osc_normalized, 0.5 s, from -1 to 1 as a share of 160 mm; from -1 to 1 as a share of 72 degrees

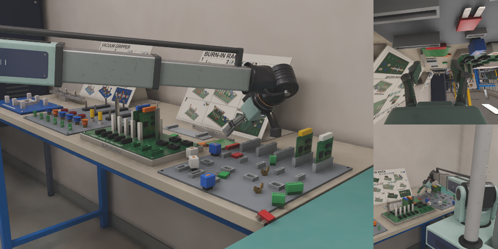R 801 -293 61, 3 69 -72, -100 5 1, 68. Base. Camera -149 -1077 390, 67 70 -25, 73 -69 0

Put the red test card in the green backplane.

[-0.015, 0.015, -0.095, -0.009, -0.010, -0.008, -0.42, 0.000, 0.000, 0.000]
